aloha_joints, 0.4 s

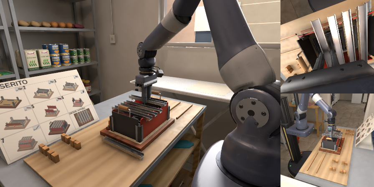R joints 20 37 85 0 57 -20, 497 -161 150, 0 0 -100, 0 100 0, 22. Torso joints 535. Base. Camera 77 462 427, 56 -77 -31, -81 -59 -1
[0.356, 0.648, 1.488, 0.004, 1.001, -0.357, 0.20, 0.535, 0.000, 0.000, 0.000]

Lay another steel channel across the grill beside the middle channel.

[0.356, 0.677, 1.504, 0.005, 0.957, -0.357, 0.00, 0.535, 0.000, 0.000, 0.000]
